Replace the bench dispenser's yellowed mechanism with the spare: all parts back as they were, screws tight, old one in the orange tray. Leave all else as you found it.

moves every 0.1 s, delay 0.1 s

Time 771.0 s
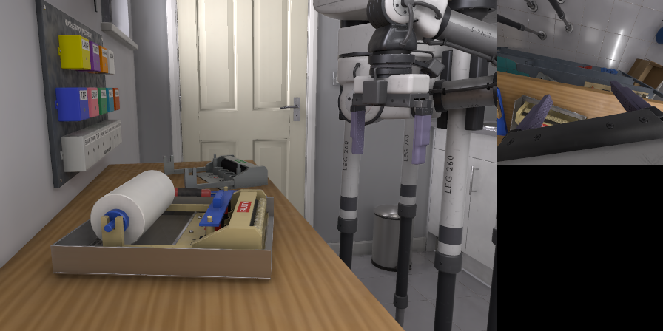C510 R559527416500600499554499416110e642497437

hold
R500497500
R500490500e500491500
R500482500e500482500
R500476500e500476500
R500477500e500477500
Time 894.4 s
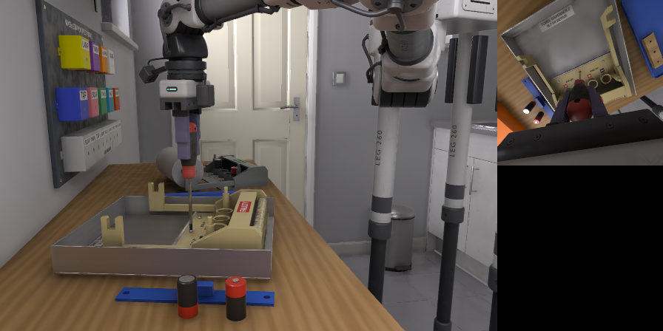C510 R476527429499600500506500600030e544465370

R500501501500440499500e496504501
R500501501500440499500e498501501
R500501501500440499500e498503500
R500501501500439499500e498503500
R499501501500439499500
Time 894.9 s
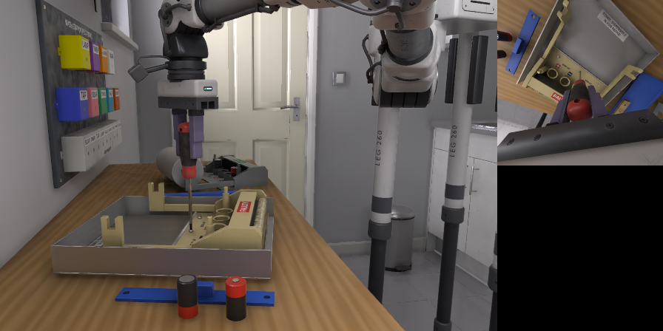C510 R475527430499600500416500554030e543466370

R499501500500439499500e498502500
R499501500500440499500e498501500
R499501500500444499500
R500501500500463499500
R500501500500484500500
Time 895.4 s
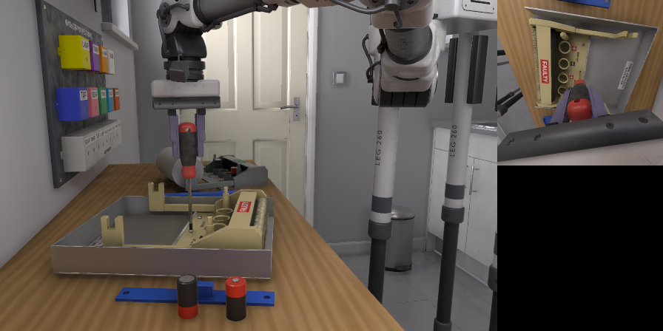C510 R475527430500600500410500456030e543463371

hold
hold
R500496500500515500500
R500491500500530500500
R501491500500545500500e497515496
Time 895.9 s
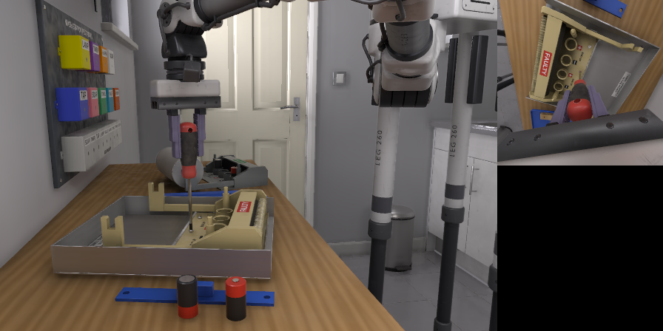C510 R475527430500600500407500462030e543463371

R501496500500554500500e496521494
R501500500500559500500
R501500500500560500500
R501500500500560500500
R500500499501560501500
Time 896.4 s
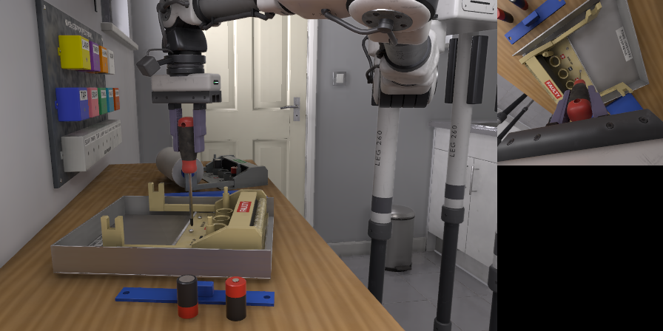C510 R476525430500600500416500554030e541473368

R500500499501560500500
R500500499500560500500
R500501500500560501500e495518499
R500501499500560501500
R500500498500559500500e501501499
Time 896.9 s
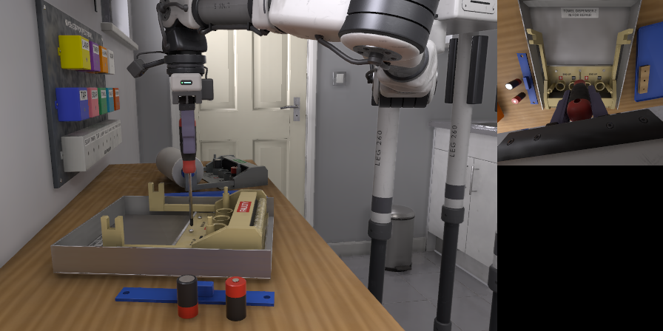C510 R476525429500600500506500600030e540482367

R500500499500560500500
R499500499500560500500e500503499
R499501500501560500500e501497500
R499501500501560500500
R499500500500560500500
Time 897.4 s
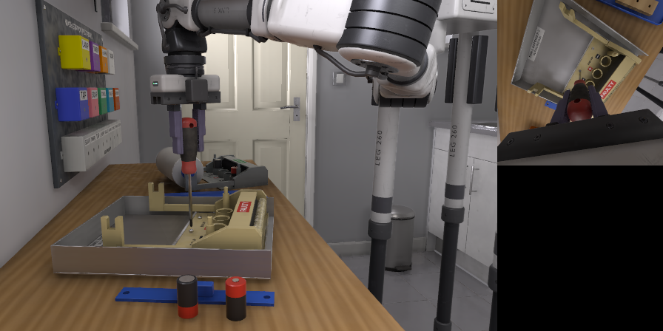C510 R475526429500600500589500545030e540481367

R499500500500560501500e499499501
R498500500500560500500e501494500
R499500501500560500500
R499500501500560500500e498504500
R499501501501560500500e501496500
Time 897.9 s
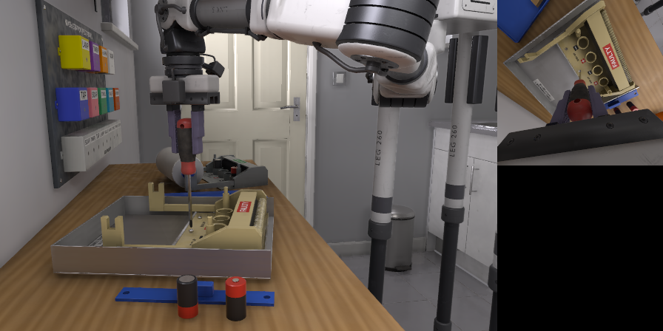C510 R475526429500600500583500444030e539482367

R500500501500556500500
R500500501500536500500
R500500501500515500500
hold
hold
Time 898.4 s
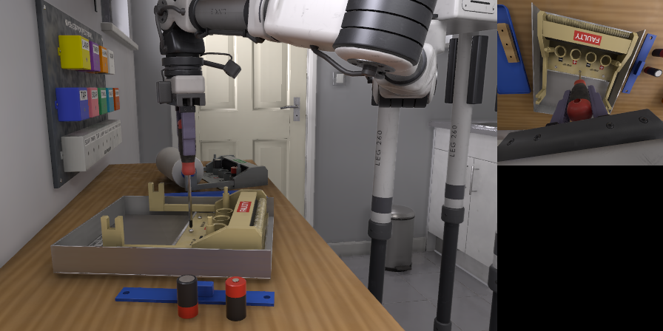C510 R475526429500600500533500406030e538482368

R500503500
R500506500500498500500
R500506500500489500500
R500502500500476500500
R500501499500460500500
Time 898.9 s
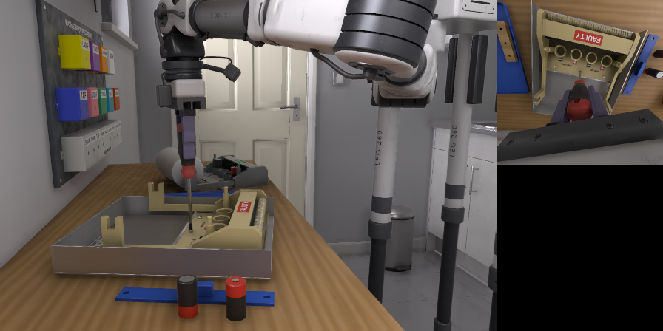C510 R475527429500600500543500410031e539482367

R501501499500447500500
R501501499500441500500
R501501499500440500500
R501501499500440499500
R501501500500439499500
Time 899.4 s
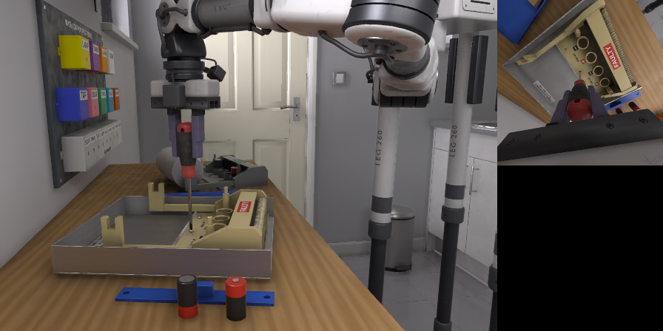C510 R475527429500600500598500481030e541474368

R501501500499439499500
R501501500500440499500
R501501500500440499500
R501501500500440499500e502490503
R501501501499440499500e500497501
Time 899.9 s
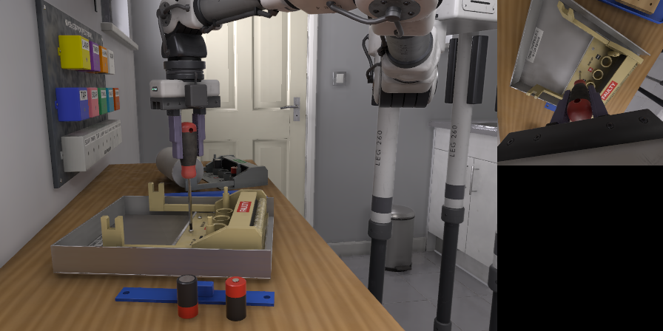C510 R475527429500600500564500576030e543466370

R501501501500440499500e500499500
R501501501500439499500e499503499
R501501501500439499500
R500501501500440499500e498501501
R500501501500440499500e499501500
